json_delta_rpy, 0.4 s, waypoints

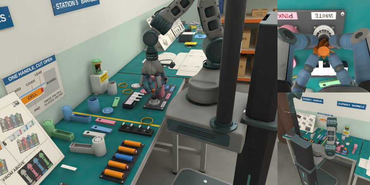R 323 -30 88, -1 0 -100, 56 83 0, 33, tips 0 -26 155, 26 0 156, 0 26 155, -26 0 155. Base. Camera -200 849 592, 51 -73 -45, -84 -54 -8

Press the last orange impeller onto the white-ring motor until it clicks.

{"arm": {"position": {"x": 0.5, "y": 0.0, "z": -16.2}, "grip": 0.11, "thumb": {"thumb_x": 0.0, "thumb_y": 14.1, "thumb_z": -6.1}, "index": {"index_x": -23.0, "index_y": 0.0, "index_z": -11.1}, "middle": {"middle_x": 0.0, "middle_y": -24.3, "middle_z": -13.0}, "ring": {"ring_x": 24.5, "ring_y": 0.0, "ring_z": -13.2}}, "base": {"forward": 0.2, "left": 0.0, "turn_left": 0.0}}
